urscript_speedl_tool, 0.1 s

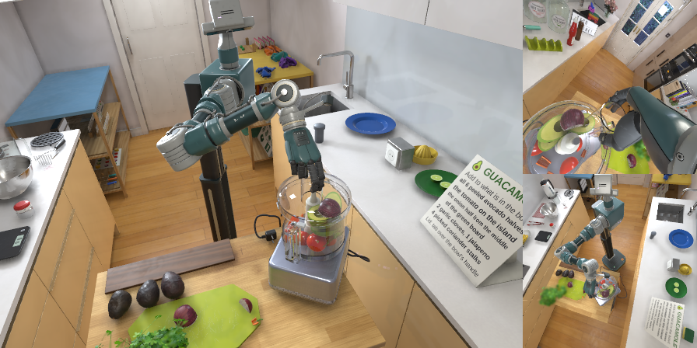R 91 510 707, 5 100 0, 24 -1 -97, 48, tips 12 16 124, 25 80 126, 7 79 126, -10 43 56, -22 42 51. Base. Camera 886, -4 56 83, 100 7 0

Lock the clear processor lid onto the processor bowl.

speedl(in_tool([-0.016, -0.016, -0.001, -0.03, 0.01, 0.40]), a=5)
rq_move(166)
set_thumb([0.000, 0.000, 0.000])
set_index([0.000, 0.000, 0.000])
set_middle([0.000, 0.000, 0.000])
set_ring([0.000, 0.000, 0.000])
set_little([0.000, 0.000, 0.000])
set_base([0.000, 0.000, 0.00])
